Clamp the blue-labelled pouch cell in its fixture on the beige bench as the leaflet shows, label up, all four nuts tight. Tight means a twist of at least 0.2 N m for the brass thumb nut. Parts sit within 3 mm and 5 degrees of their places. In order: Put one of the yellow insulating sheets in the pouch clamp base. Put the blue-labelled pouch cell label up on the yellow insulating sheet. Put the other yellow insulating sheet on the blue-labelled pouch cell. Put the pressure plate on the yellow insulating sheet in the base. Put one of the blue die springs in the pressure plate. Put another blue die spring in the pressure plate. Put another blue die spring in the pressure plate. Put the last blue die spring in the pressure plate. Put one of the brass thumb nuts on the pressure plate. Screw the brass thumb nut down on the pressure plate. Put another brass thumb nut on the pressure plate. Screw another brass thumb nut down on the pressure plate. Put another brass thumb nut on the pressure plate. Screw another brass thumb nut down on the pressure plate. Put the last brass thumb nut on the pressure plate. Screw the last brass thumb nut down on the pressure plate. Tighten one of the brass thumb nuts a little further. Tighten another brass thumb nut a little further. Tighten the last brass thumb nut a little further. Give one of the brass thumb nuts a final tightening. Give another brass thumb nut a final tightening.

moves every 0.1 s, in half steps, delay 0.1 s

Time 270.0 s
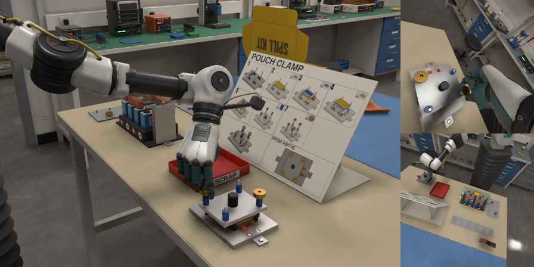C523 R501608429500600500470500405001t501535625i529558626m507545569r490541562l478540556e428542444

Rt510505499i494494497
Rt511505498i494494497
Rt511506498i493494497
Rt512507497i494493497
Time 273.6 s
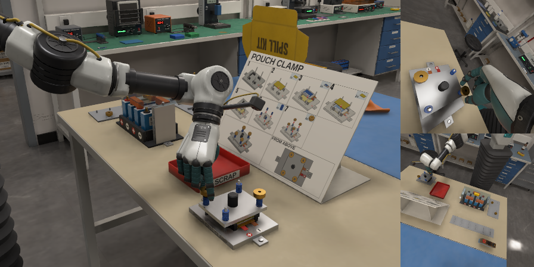C523 R501608429500600500470500405005t499532625i531560626m507545569r490541562l478540556e428542444

Rt509507500i494492498
Rt509505500
Rt509505500i495494498
Rt510505499i495494498
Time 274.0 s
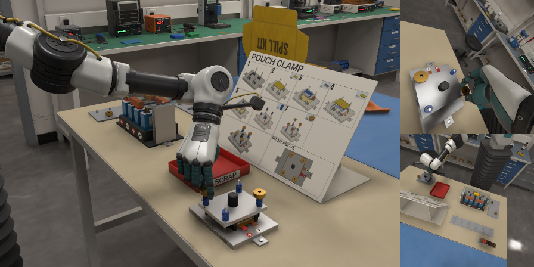C523 R501608429500600500470500405003t502534625i528558626m507545569r490541562l478540556e428542444

Rt511506498i494494497
Rt511507498i493494497
Rt511508498i493493497
Rt511509497i494492497
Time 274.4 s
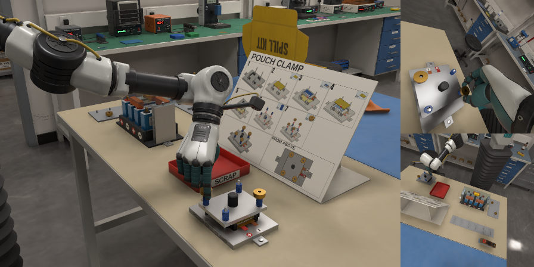C523 R501608429500600500470500405009t508530625i521562626m507545569r490541562l478540556e428542444

hold
Rt505500499i497501500
Rt503498500i499503500
Rt502496500i499505500
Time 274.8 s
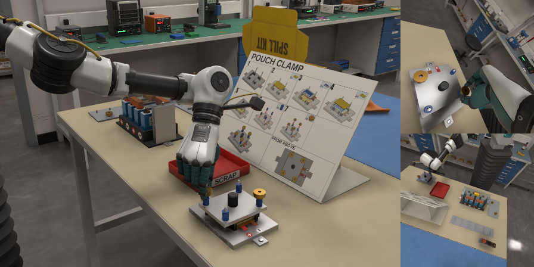C523 R501608429500600500470500405012t515527625i515564626m507545569r490541562l478540556e428542444

Rt499497500i501504500
Rt493499500i507502500
Rt486503500i513497500
Rt484507500i515493500
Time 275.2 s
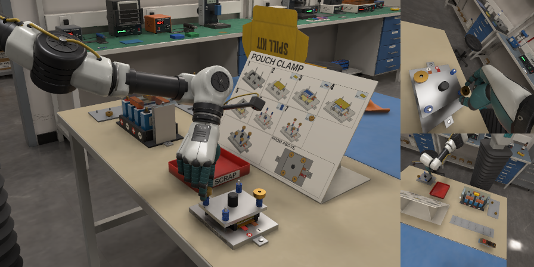C523 R501608429500600500470500405017t514524625i517568626m507545569r490541562l478540556e428542444

Rt489508500i509492500
Rt499509499i502491499
Rt506511499i495490498
Rt509511499i494490497
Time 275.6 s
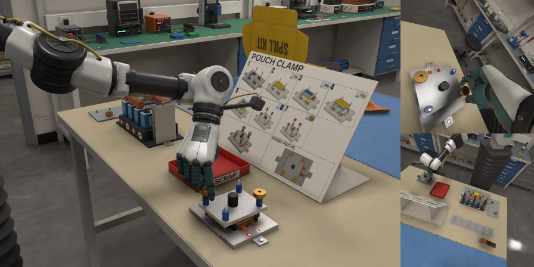C523 R501608429500600500470500405003t500534625i530559626m507545569r490541562l478540556e428542444

Rt509506500i495493498
Rt509505500
Rt510505499i495494498
Rt510505498i494494497
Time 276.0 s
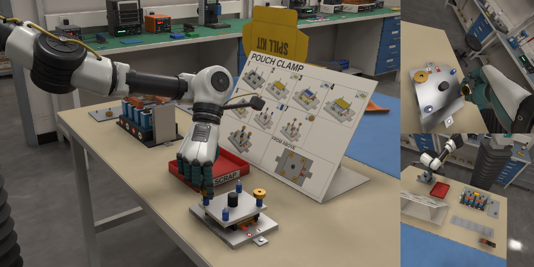C523 R501608429500600500470500405003t503533625i528559626m507545569r490541562l478540556e428542444

Rt511506498i493494497
Rt511507498i493493497
Rt511509497i494492497
Rt510510497i495492497
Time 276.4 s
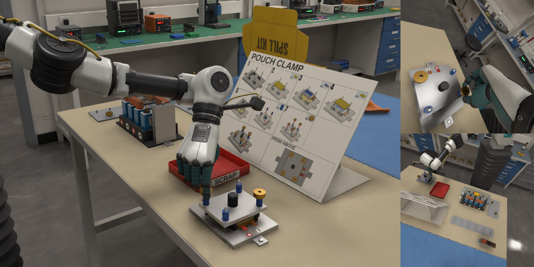C523 R501608429500600500470500405010t509529625i520563626m507545569r490541562l478540556e428542444

hold
Rt504499500i498502500
Rt502496500i499505500
R494494500
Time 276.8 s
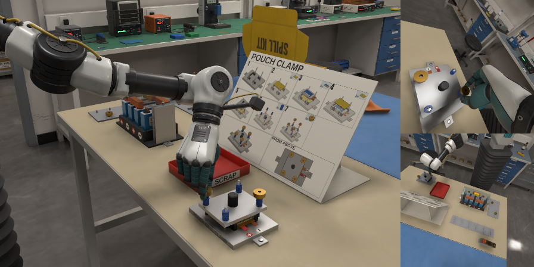C523 R501608429500600500470500405013t515527625i515565626m507545569r490541562l478540556e428542444

Rt495497500i504503500
Rt488501500i511499500
Rt484506500i515495500
Rt487508500i513493500
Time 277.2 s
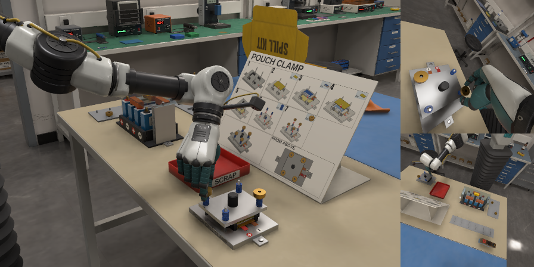C523 R501608429500600500470500405016t508525625i522567626m507545569r490541562l478540556e428542444

Rt495509500i505492500
Rt504510499i498490498
Rt508511499i493489498
Rt509507500
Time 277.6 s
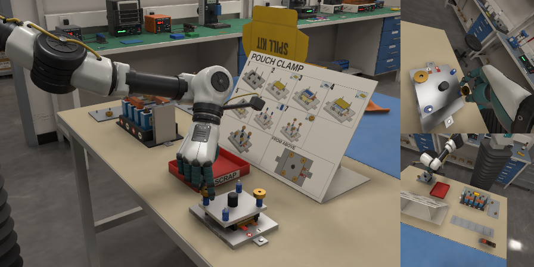C523 R501608429500600500470500405003t500534625i530559626m507545569r490541562l478540556e428542444

Rt509505500i495493498
Rt509505499i495494497
Rt510506499i495494497
Rt510506498i494494497
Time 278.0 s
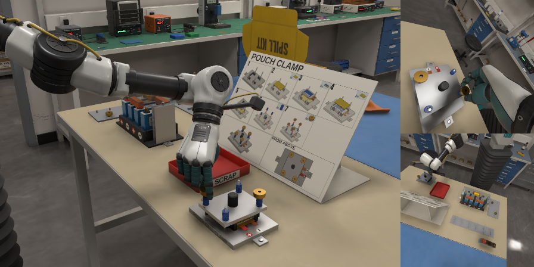C523 R501608429500600500470500405005t504533625i526560626m507545569r490541562l478540556e428542444

Rt511507498i494493497
Rt511508497i493492497
Rt511509497
Rt509510497i497491497
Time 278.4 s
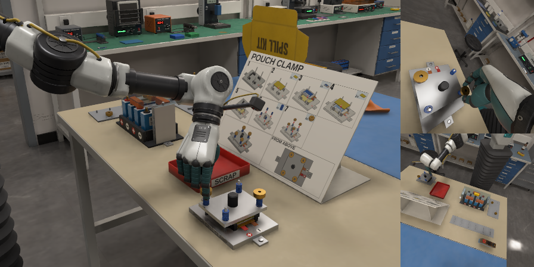C523 R501608429500600500470500405010t511529625i518563626m507545569r490541562l478540556e428542444

Rt505500500i498501500
Rt503498500i499504500
Rt502496500i499505500
Rt498497500i502503500
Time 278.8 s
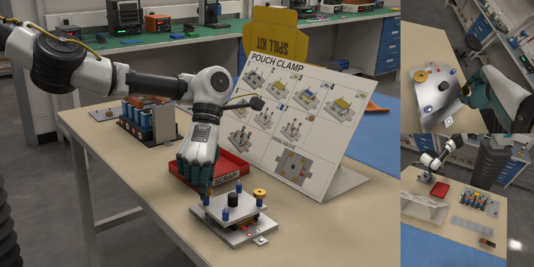C523 R501608429500600500470500405013t516527625i515565626m507545569r490541562l478540556e428542444

Rt491499500i508501500
Rt485504500i513496500
Rt485508500i514493500
Rt491509499i508492499
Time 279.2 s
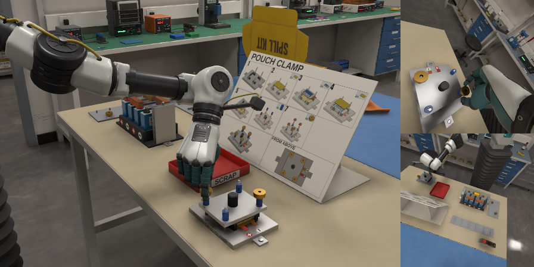C523 R501608429500600500470500405014t505526625i526566626m507545569r490541562l478540556e428542444

Rt500510499i501491499
Rt507510499i495490498
Rt508509499i494490498
Rt509505500i495493498
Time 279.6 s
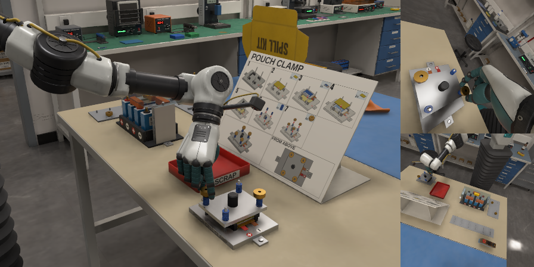C523 R501608429500600500470500405001t501535625i529558626m507545569r490541562l478540556e428542444

Rt509505500i495494498
Rt510505499i494494497
Rt511505499i494494497
Rt511506498i493494497
